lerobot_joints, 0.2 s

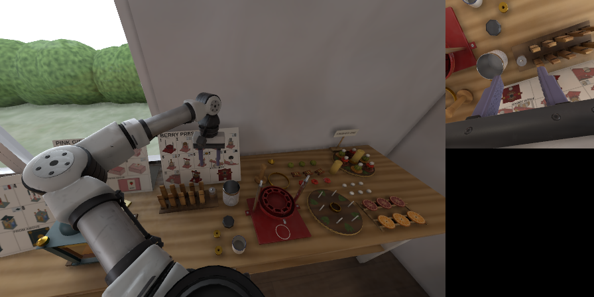R joints -53 106 82 105 66 100 130, 677 -11 269, -16 4 -99, 9 100 2, 52. Torso joints 673. Base. Head -7 39. Camera 255 -10 676, 77 -9 -63, -12 -99 0
{"j1.pos": -52.6, "j2.pos": 106.5, "j3.pos": 82.3, "j4.pos": 105.3, "j5.pos": 65.6, "j6.pos": 100.1, "j7.pos": 129.9, "grip.pos": 47, "t1.pos": 673.5, "forward.pos": 0.0, "left.pos": 0.0, "turn_left.pos": 0.0, "pan.pos": -7.0, "tilt.pos": 38.9}

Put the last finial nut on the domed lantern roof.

{"j1.pos": -43.3, "j2.pos": 105.5, "j3.pos": 84.0, "j4.pos": 99.5, "j5.pos": 66.1, "j6.pos": 100.6, "j7.pos": 132.1, "grip.pos": 47, "t1.pos": 673.5, "forward.pos": 0.0, "left.pos": 0.0, "turn_left.pos": 0.0, "pan.pos": -7.1, "tilt.pos": 38.9}
